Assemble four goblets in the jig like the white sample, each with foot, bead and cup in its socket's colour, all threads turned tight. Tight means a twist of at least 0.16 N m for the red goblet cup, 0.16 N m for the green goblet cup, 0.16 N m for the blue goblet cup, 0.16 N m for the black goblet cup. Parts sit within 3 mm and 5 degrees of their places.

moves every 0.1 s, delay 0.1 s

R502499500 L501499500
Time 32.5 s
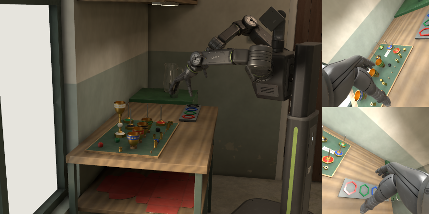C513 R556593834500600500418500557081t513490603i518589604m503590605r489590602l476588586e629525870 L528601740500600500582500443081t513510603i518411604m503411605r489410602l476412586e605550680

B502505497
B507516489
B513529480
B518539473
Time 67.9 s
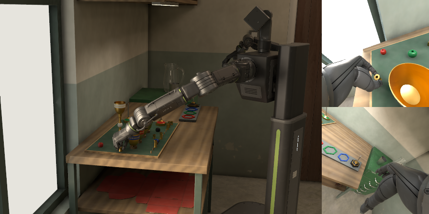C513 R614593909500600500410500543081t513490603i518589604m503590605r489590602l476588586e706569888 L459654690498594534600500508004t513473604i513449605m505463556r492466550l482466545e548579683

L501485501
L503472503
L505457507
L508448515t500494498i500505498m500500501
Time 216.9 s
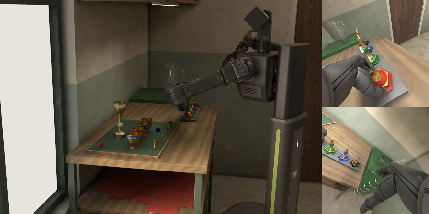C513 R614593909500600500410500543081t513490603i518589604m503590605r489590602l476588586e706569888 L543652838535593494483500401032t514491604i512432605m506462552r491464547l482465543e524603745

Lt499501500i500498500
Lt499501500i500498500
Lt499502500i500497500
Lt500506500i500493500m500501504r500500502l500500502
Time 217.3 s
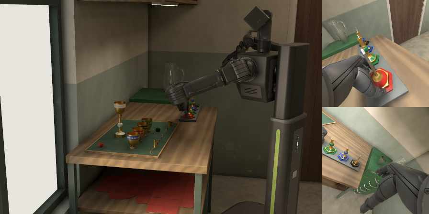C513 R614593909500600500410500543081t513490603i518589604m503590605r489590602l476588586e706569888 L543652838535593494483500401035t513493604i513429605m506462552r491464547l482465543e524603745

Lt500505500i500495500m500502506r500501503l500501503
Lt500503500i500498500m500501507r500502506l500502505
Lm500500505
Lt500499500m500500504r500500503l500500503
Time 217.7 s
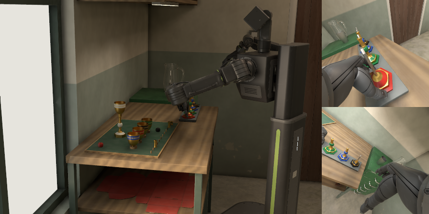C513 R614593909500600500410500543081t513490603i518589604m503590605r489590602l476588586e706569888 L543652838535593494483500401042t513498604i513424605m506464559r491466551l481467547e524603745

Lt500499500r500500503l501500501
Lr500500502l501500501
Lr500500502l501500501
Ll500500501
Ll500500501
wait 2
L497492499
L493483499
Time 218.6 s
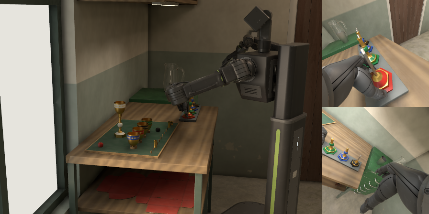C513 R614593909500600500410500543081t513490603i518589604m503590605r489590602l476588586e706569888 L543652838535593494483500401041t513497604i513424605m506464562r491466556l482467550e524603745

L488472496500498500500
L484466491500495500500t500498500i500503500
L482467483500489500500t500492500i500508500
L481472476501483500500t500489500i500512500e496480466
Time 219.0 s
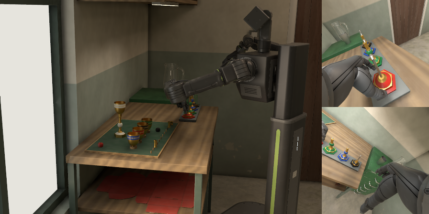C513 R614593909500600500410500543081t513490603i518589604m503590605r489590602l476588586e706569888 L540645838535593494485500401040t513497604i513425605m506464562r491466556l482467550e523600743

L482481471500479500500t500489500i500512500
L483489469500477500500t500491500i500511500
L484494469500477500500t500492500i500505500
L485497470500477500500t500501500i500503500
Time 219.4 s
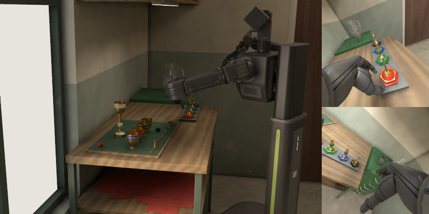C513 R614593909500600500410500543081t513490603i518589604m503590605r489590602l476588586e706569888 L534638830535594502505500400021t513484605i513439605m506464562r491466556l482467550e522594732

L485498470500477500500t500493499i501511498m500500499r500500499l501500499
L485499469500476500500t500497500i500501500m500499500r501500500l501500500
L485499469500476500500t501492499i501506499r500500499
L485500469500476501500t500501500i499496500r500500501l500500501
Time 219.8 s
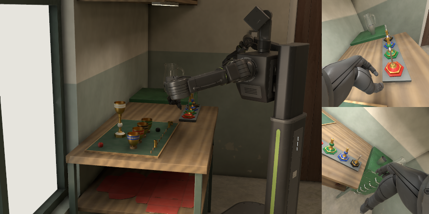C513 R614593909500600500410500543081t513490603i518589604m503590605r489590602l476588586e706569888 L528637821534594511531500405011t513479604i513447605m506464561r492466555l482467549e524591719

L485502470500477501500t500502500
L485505470500477500500i499496501
L485510471500477500500
L486515470499477500500
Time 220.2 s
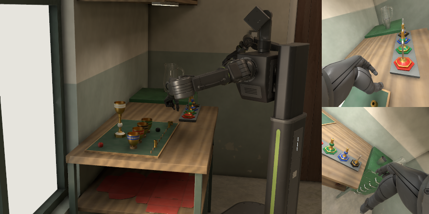C513 R614593909500600500410500543081t513490603i518589604m503590605r489590602l476588586e706569888 L523638812529594519554500416014t513479604i512443605m506463562r492466556l482467550e528588709

L486519470499477500500
L486521471500479500500
L487519474500484501500
L490515479500489501500
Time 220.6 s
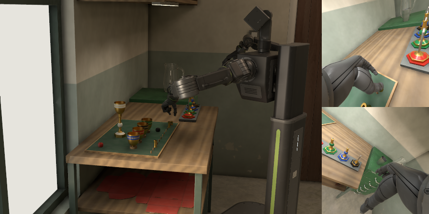C513 R614593909500600500410500543081t513490603i518589604m503590605r489590602l476588586e706569888 L519642804524594525572500430014t513479604i512443606m506463562r492466556l482467550e532587702

L494509486
L497505493500497500500
hold
hold
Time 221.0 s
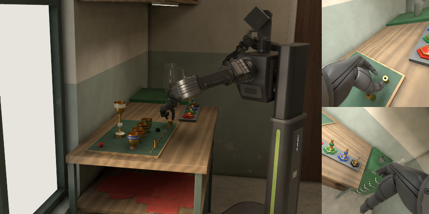C513 R614593909500600500410500543081t513490603i518589604m503590605r489590602l476588586e706569888 L515647798520594528580500440014t513479604i512443606m506463562r492466556l482467550e534586699

hold
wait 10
L505505505
L509510510
L510515511
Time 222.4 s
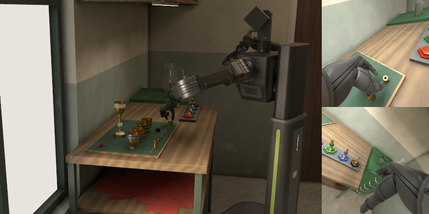C513 R614593909500600500410500543081t513490603i518589604m503590605r489590602l476588586e706569888 L515648798521594528580500440014t513479604i512443606m506463562r492466556l482467550e534586699

L508516508t500498500i500502499
L505513504t500496500i501505499r500500499l500500499
L502509502t500498500i500501500
L501505500t500498500i500502500
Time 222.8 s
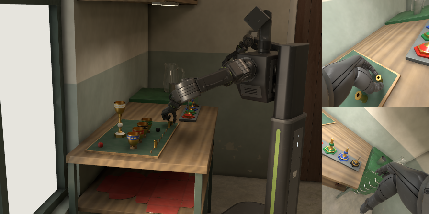C513 R614593909500600500410500543081t513490603i518589604m503590605r489590602l476588586e706569888 L518652801521594528580500440013t513478604i513444605m506463562r492466556l482467550e533590702

Lt500501500i500499500
Li500499500l500500501
Lt500498500i500502500
Lt500496500i500504500
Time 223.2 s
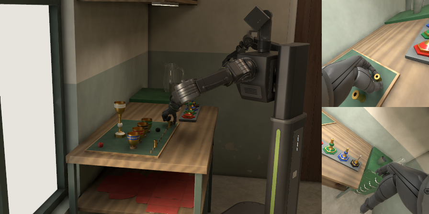C513 R614593909500600500410500543081t513490603i518589604m503590605r489590602l476588586e706569888 L518654801521594528580500440011t513477604i513445605m506463562r492466555l482467550e533591703

Lt500496500
Lt499496500i500504500
Lt500496500i501504500
Lt500499500i500501500
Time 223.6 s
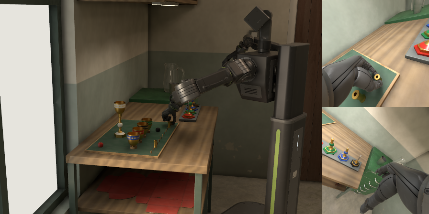C513 R614593909500600500410500543081t513490603i518589604m503590605r489590602l476588586e706569888 L518654801521594528580500440005t513473604i513449605m506463562r492466555l482467550e533591703

Lt501495498i501505498l501500499
Lt501491497i501509497m500500497r500500497l501500498
Lt501489496i502511496
Ll501500498
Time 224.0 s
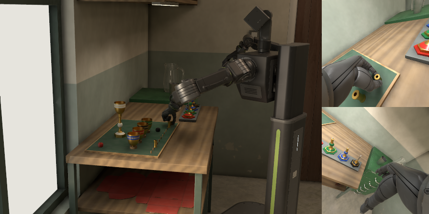C513 R614593909500600500410500543081t513490603i518589604m503590605r489590602l476588586e706569888 L518654801521594528580500440003t513472604i513450605m506463560r492466554l482467549e533591703

Lt501489497m500500497r500500498l500500498
Lr500500498l500500498
Li501511496m500500497r500500498l500500498
hold
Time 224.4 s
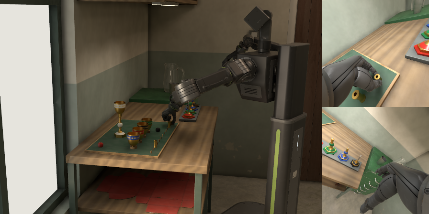C513 R614593909500600500410500543081t513490603i518589604m503590605r489590602l476588586e706569888 L518654801521594528580500440003t513472604i514450605m506463557r492466551l482467547e533591703

Lm500500498r500500498l500500498
L501494500
L501486501m500500498r500499498l500499498
L504475506500502500500
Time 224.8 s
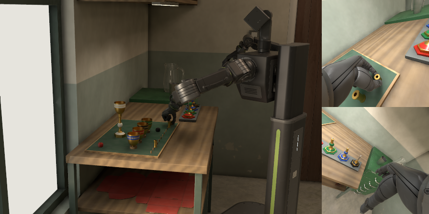C513 R614593909500600500410500543081t513490603i518589604m503590605r489590602l476588586e706569888 L518653801521594528580500440003t513472604i513450605m506463555r492466549l482467545e533591703

L509467514500506500500
L516463525500512500500e489494516
L522461535500518500500m500499499r499499499l500499499e485498525
L526462542500522500500
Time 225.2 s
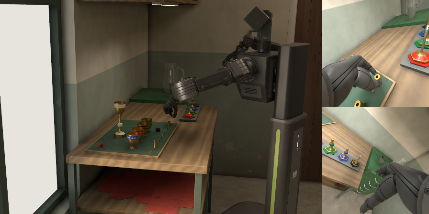C513 R614593909500600500410500543081t513490603i518589604m503590605r489590602l476588586e706569888 L521644806522594526575500434003t513472604i513450605m506463554r492465548l482466543e531589704

L528464546500524500500
L529466547500525500500
L529467547500525500500
L528469545500524500500
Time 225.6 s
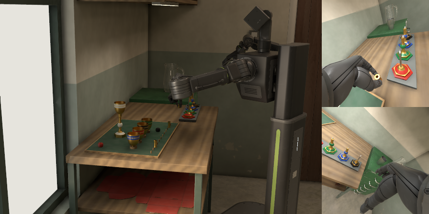C513 R614593909500600500410500543081t513490603i518589604m503590605r489590602l476588586e706569888 L530633820528594519556500417003t513472604i513450605m506462553r491465547l482465543e526590715

L526471542501522500500
L523475535501518500500
L519480528501513500500
L513487519
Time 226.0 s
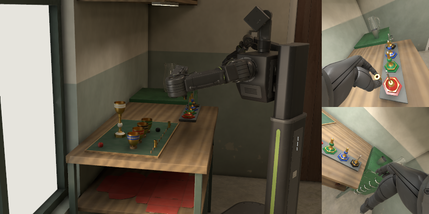C513 R614593909500600500410500543081t513490603i518589604m503590605r489590602l476588586e706569888 L538624833532594512535500406003t513472604i513450605m506462553r491465547l482465543e521590730

L507493510
L503496504500501500500
hold
hold
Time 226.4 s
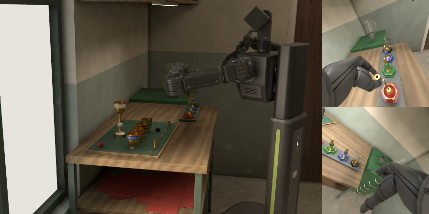C513 R614593909500600500410500543081t513490603i518589604m503590605r489590602l476588586e706569888 L540621837532594510531500405003t513472604i513450605m506462553r491465547l482465543e520590736

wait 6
L505502501e499498502
L508505502
L509506503t503489497i502510497r500499500
L506506502
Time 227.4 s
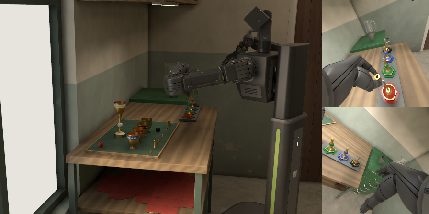C513 R614593909500600500410500543081t513490603i518589604m503590605r489590602l476588586e706569888 L541622838532594510531500405003t513472604i513450605m506462553r491465547l482465543e520590737

L504505500
L502505499
L501505499t500490496i501511496
L501505499
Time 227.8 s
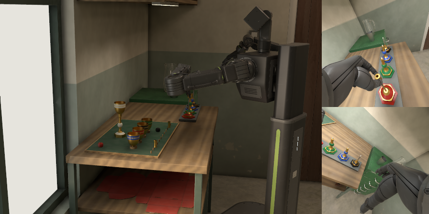C513 R614593909500600500410500543081t513490603i518589604m503590605r489590602l476588586e706569888 L543624838532594510531500405003t514471604i514450605m506462553r491464547l482465543e520590738

L500504499
hold
hold
L500500499
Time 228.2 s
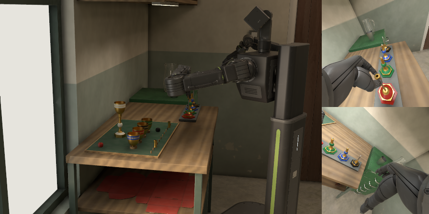C513 R614593909500600500410500543081t513490603i518589604m503590605r489590602l476588586e706569888 L543625838532594510531500405003t514471604i513450605m506462553r491464547l482465543e520591738

hold
hold
hold
L501507499
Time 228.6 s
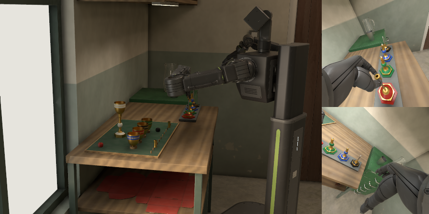C513 R614593909500600500410500543081t513490603i518589604m503590605r489590602l476588586e706569888 L543626838532594510531500405003t514471604i513450605m506462553r491464547l482465543e520591738

L501516499
L501529499
L500536499
L500540499
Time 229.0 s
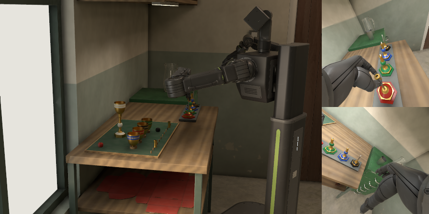C513 R614593909500600500410500543081t513490603i518589604m503590605r489590602l476588586e706569888 L543630838532594510531500405003t514471604i513450605m506462553r491464547l482465543e521593738

L500538499
L500531499
L500523499t500492498i501508497
L501514499t500497499i500503499
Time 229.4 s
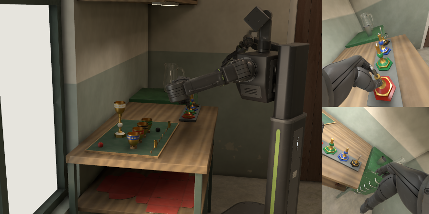C513 R614593909500600500410500543081t513490603i518589604m503590605r489590602l476588586e706569888 L543642838533594510531500405003t514472604i513450605m506462553r491464547l482465543e522598737

Lt500501500i500499500
L500503499i500498500
Lt501501500i500498500
L500500499t501502500i500497500
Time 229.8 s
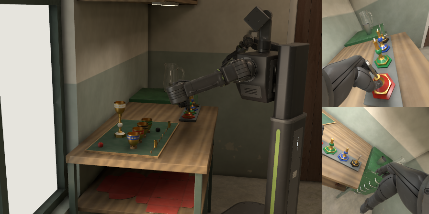C513 R614593909500600500410500543081t513490603i518589604m503590605r489590602l476588586e706569888 L543645838532594510531500405006t513474604i513449605m506462553r491464547l482465543e523600737

Lt500504500i499496500
hold
Li500497500m500500503r500500502l500501501
L498495498m500501506r500502505l500502505
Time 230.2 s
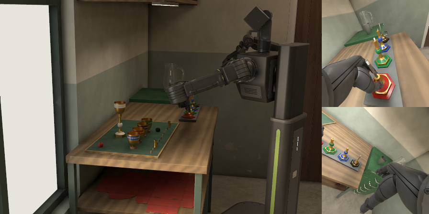C513 R614593909500600500410500543081t513490603i518589604m503590605r489590602l476588586e706569888 L543646838532594510531500405011t514477604i513445605m506462553r491464547l482465543e523600737

L495487497t499501500i500498500m499500505r500501503l500501503
L491479493m499500505r500502503
L487474486m500501503r500502503l501501502
L484475475500497500500t500507500i500494500m500501503l501501503
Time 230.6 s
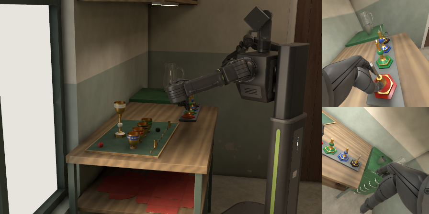C513 R614593909500600500410500543081t513490603i518589604m503590605r489590602l476588586e706569888 L541643838532594510531500405014t513478604i513442605m505462559r491466551l481466546e523599736

L481481461500493500500r500500502e502479459
L478489447500488500500
L476494437500483500500m500500501r500499501l500500501
L474496432500480500500l500500501
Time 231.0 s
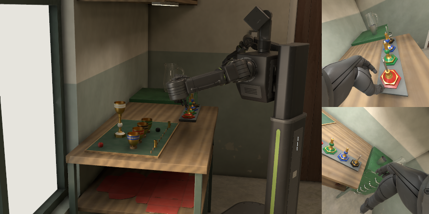C513 R614593909500600500410500543081t513490603i518589604m503590605r489590602l476588586e706569888 L537637830532594512535500406021t513484604i513437605m505463562r491467554l482468549e523593725

L473496431500478500500
L471496431499477500500r500500501
L470496432499477501500
L468497432499477500500
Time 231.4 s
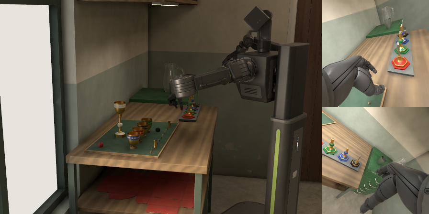C513 R614593909500600500410500543081t513490603i518589604m503590605r489590602l476588586e706569888 L527635807527594520557501418023t513485604i513436605m505463562r491466555l482467550e530585704

L467496433499477501500
L465496433499477500500
L464496434499477500500
L462496435499477500500
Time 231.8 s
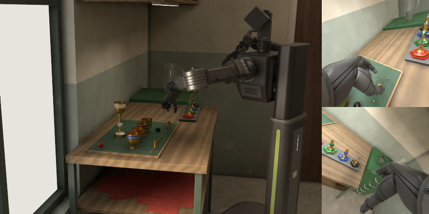C513 R614593909500600500410500543081t513490603i518589604m503590605r489590602l476588586e706569888 L516634786521594525576500435023t513485604i513436605m505463562r491466556l482467550e542574689

L462496437499477501500e531477478
L460496437499477501500e528483482
L459497439499477501500
L457498439499476500500
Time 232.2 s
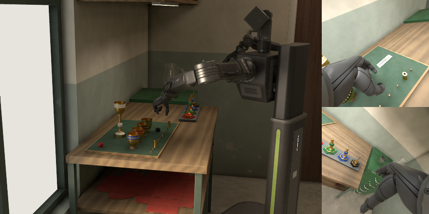C513 R614593909500600500410500543081t513490603i518589604m503590605r489590602l476588586e706569888 L503633766514595529590500456023t513485604i513436605m505463562r491466556l482467550e552566681

L456498440499476500500
L455498441499476500500
L454499443499477500500
L452499444499477501500
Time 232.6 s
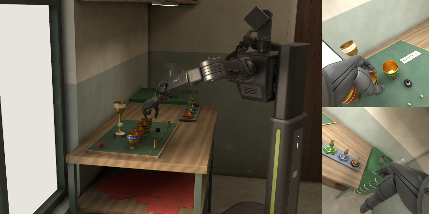C513 R614593909500600500410500543081t513490603i518589604m503590605r489590602l476588586e706569888 L489632747507595531598500481023t513485604i513436605m505463562r491466556l482467550e557563678

L451499445498477501500
L450500446498476501500
L449502448498476500500
L448506450499476500500
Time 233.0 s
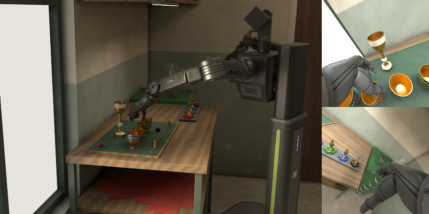C513 R614593909500600500410500543081t513490603i518589604m503590605r489590602l476588586e706569888 L473632730499595531600500505023t513485604i513436605m505463562r491466556l482467550e556563679

L448511452499477500500
L448517454499478501500
L449523456499479501500
L453527461498483501500
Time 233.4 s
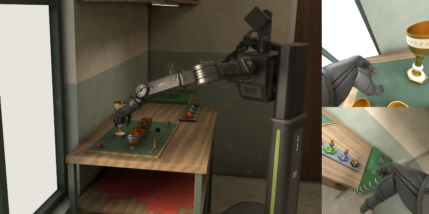C513 R614593909500600500410500543081t513490603i518589604m503590605r489590602l476588586e706569888 L458634716493595530596499527023t513485604i513436605m505463562r491466556l482467550e549568683

L459529467498488500500
L467526474499493501500
L474522481499496501500
L483515488
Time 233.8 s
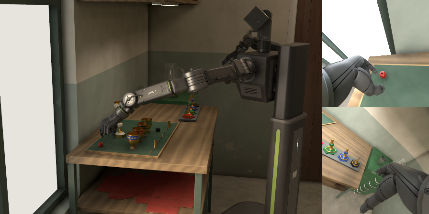C513 R613593909500600500410500543081t513490603i518589604m503590605r489590602l476588586e706569888 L442644703488595527590499544023t513485604i513436605m505463562r491466556l482467550e539578691

L491509494
hold
hold
hold
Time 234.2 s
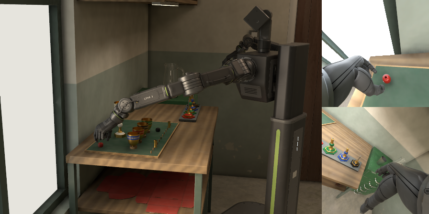C513 R613593909500600500410500543081t513490603i518589604m503590605r489590602l476588586e706569888 L437648699487596526589500546023t513485604i513436605m505463562r491466556l482467550e535582696

hold
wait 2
L500499501
hold
hold
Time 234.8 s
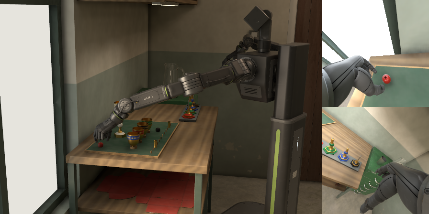C513 R614593909500600500410500543081t513490603i518589604m503590605r489590602l476588586e706569888 L437648700486596526589500546023t513485604i513436605m505463562r491466556l482467550e535582696

L501499500
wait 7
L498504506
L495510511
L494514513
